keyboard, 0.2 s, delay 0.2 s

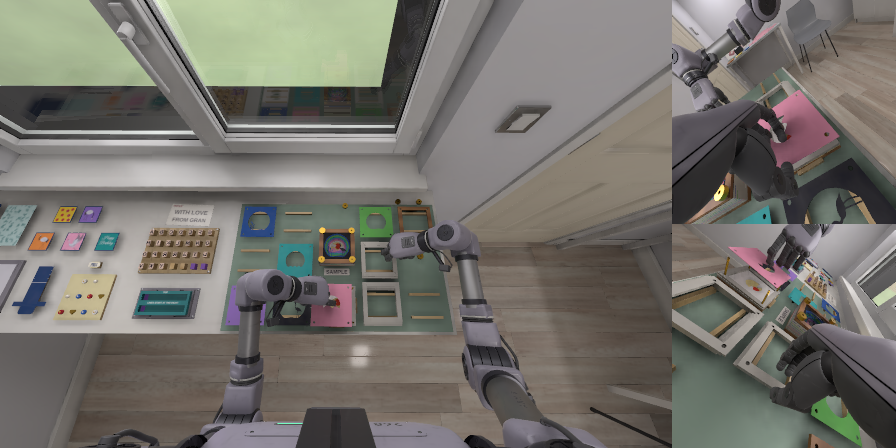R 205 765 175, 0 100 0, -100 0 0, 25, tips 15 27 124, 22 66 125, 5 67 125, -11 40 66, -27 38 60. L -56 740 32, 2 100 -5, -100 2 1, 17, tips 15 -24 108, 23 -67 110, 5 -44 66, -12 -42 58, -28 -39 53. Base. Head 0 69. Camera 814, 0 93 36, 100 0 0

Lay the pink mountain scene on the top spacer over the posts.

R> f4 L> d4 f3 x15
